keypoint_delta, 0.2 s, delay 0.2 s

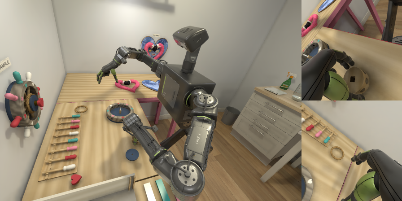R -231 411 848, 0 100 0, -94 0 -34, 96, tips 15 -12 123, 23 106 124, 6 106 125, -10 40 66, -21 39 60. L 9 582 538, 0 100 0, -15 0 -99, 70, tips 15 -5 125, 24 -89 125, 6 -89 125, -10 -40 66, -22 -39 59. Base. Camera 609, 8 52 85, 99 -15 0

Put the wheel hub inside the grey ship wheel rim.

R500500500t500500500i500500500m500500500r500500501l500500500 L500500500501499509499499491t500497500i500507500m500507500r500500500l500500499
